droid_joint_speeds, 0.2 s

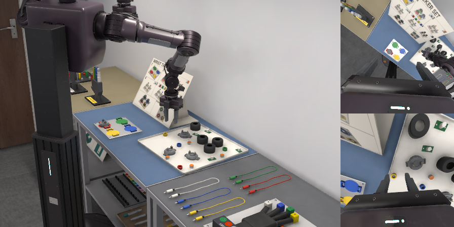R joints 65 65 -104 99 -54 -16 -52, 377 -331 84, 0 1 -100, -13 -99 -1, 43. L joints 153 -4 -130 95 -36 58 -164, 440 -49 501, 0 0 -100, 0 -100 0, 110. Torso joints 857. Base. Camera -1491 -1171 971, 84 38 -38, 41 -91 0

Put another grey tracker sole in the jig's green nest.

[0.01, 0.22, -0.02, -0.37, 0.12, 0.30, -0.80, 0.61, 0.00, 0.00, 0.00, 0.00, 0.00, 0.00, 0.00, 0.00, 0.000, 0.000, 0.000, 0.00]
